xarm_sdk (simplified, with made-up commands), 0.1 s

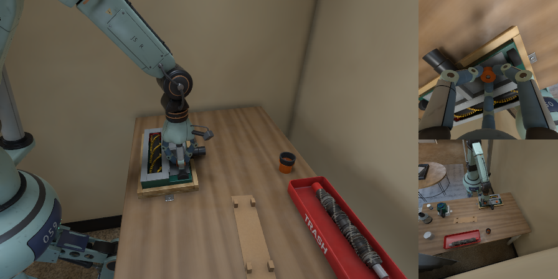R 390 135 54, -1 0 -100, -81 -58 1, 21, tips 0 -18 146, 16 8 146, -16 10 146. Base. Camera 455 -423 517, 3 82 -57, 100 -4 -1
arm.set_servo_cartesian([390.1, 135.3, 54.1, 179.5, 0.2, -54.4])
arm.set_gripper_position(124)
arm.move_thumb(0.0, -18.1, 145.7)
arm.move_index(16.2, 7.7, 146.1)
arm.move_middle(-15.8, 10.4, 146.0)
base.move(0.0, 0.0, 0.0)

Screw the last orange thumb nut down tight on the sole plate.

arm.set_servo_cartesian([389.3, 135.8, 55.1, 179.5, 0.2, -54.4])
arm.set_gripper_position(40)
arm.move_thumb(0.0, -16.1, 144.7)
arm.move_index(12.2, 5.7, 144.1)
arm.move_middle(-11.7, 7.4, 144.1)
